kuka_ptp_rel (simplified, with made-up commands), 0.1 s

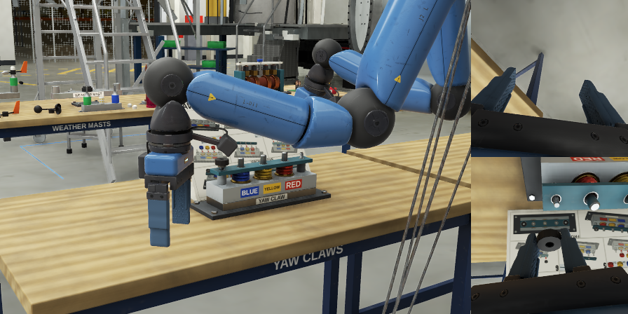R joints 18 -17 131 -6 -93 16, 366 -335 173, 29 -21 -93, 58 82 0, 34. L joints 25 17 91 0 -108 -25, 490 409 149, 0 0 -100, 0 100 0, 94. Torso joints 834. Base. Camera 211 1253 463, 20 -95 -22, -98 -21 1

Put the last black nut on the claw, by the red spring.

R: PTP_REL {A1 -1.41, A2 -0.93, A3 -0.51, A4 -0.47, A5 1.26, A6 1.49}
R: GRIP(0.5)
L: PTP_REL {A1 0.02, A2 0.02, A3 -0.05, A4 0.01, A5 0.02, A6 -0.02}
